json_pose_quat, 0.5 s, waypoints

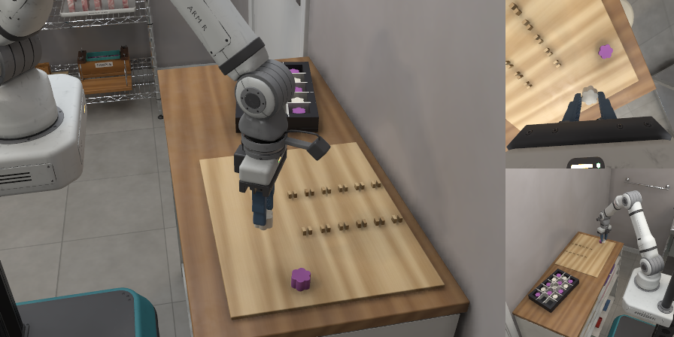R 482 -347 113, -1 1 -100, -48 -88 0, 31. Base. Camera 325 -1080 723, 15 80 -57, 98 -19 -1
{"arm": {"position": [0.482, -0.347, 0.113], "rotation": [0.002, -0.969, 0.245, 0.005], "gripper": 0.031}, "base": [0.000, 0.000, 0.000]}

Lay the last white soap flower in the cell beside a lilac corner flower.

{"arm": {"position": [0.531, -0.154, 0.113], "rotation": [0.019, -0.996, 0.083, 0.017], "gripper": 0.027}}
